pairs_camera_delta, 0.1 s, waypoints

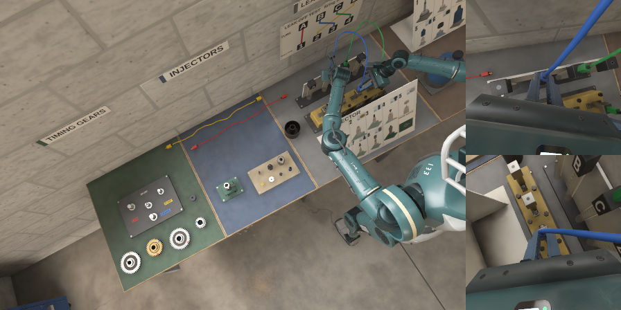R 601 -318 1457, -38 35 86, -24 -93 27, 14. L 451 -384 1458, 8 -32 94, 99 -9 -12, 14. Base. Camera 1535, -14 -28 -95

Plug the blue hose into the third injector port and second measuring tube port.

R: position x=+0 y=+3 z=+8 rotation rx=+0.0 ry=+0.7 rz=-0.3 grip=-14 | L: position x=+0 y=+2 z=+7 rotation rx=-1.1 ry=+0.9 rz=+0.5 grip=-14 | base forward=+0 left=+0 turn_left=+0.0
